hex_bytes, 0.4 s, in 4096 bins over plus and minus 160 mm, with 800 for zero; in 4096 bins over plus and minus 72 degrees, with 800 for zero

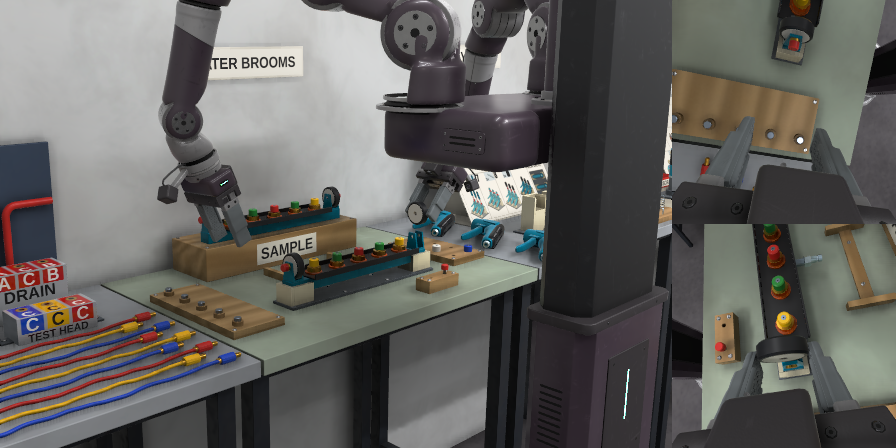R 187 372 1707, -47 75 -47, -68 3 73, 49. L -183 339 1367, 30 93 23, 69 -5 -72, 60. Base. Camera 1298, 0 23 97, 100 0 0

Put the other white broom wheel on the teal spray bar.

7CB80C8468008008009628008008008008008005D7800800800
